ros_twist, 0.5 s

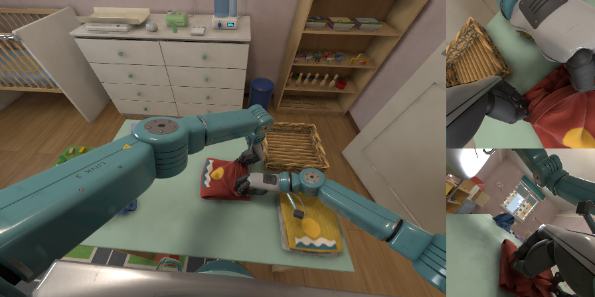R 384 -31 822, 0 59 -81, 14 80 58, 0, tips 13 35 124, 20 48 124, 4 48 124. L 509 -32 821, 0 59 -81, -17 80 58, 0, tips 16 -41 124, 21 -55 125, 4 -52 125. Base. Camera 136 6 1374, 61 5 -79, 9 -100 0

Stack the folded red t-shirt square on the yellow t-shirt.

right_twist: {linear: {x: 0.001, y: -0.010, z: 0.007}, angular: {x: 0.00, y: 0.00, z: 0.00}}
right_gripper: {position: 0.034}
right_thumb: {thumb_x: -0.002, thumb_y: -0.029, thumb_z: 0.004}
right_index: {index_x: 0.000, index_y: 0.035, index_z: 0.002}
right_middle: {middle_x: 0.000, middle_y: 0.030, middle_z: 0.001}
left_twist: {linear: {x: -0.001, y: -0.009, z: 0.007}, angular: {x: 0.00, y: 0.00, z: 0.00}}
left_gripper: {position: 0.034}
left_thumb: {thumb_x: -0.001, thumb_y: 0.037, thumb_z: 0.004}
left_index: {index_x: 0.000, index_y: -0.027, index_z: 0.003}
left_middle: {middle_x: 0.001, middle_y: -0.028, middle_z: 0.001}
cmd_vel: {linear: {x: 0.000, y: 0.000}, angular: {z: 0.000}}
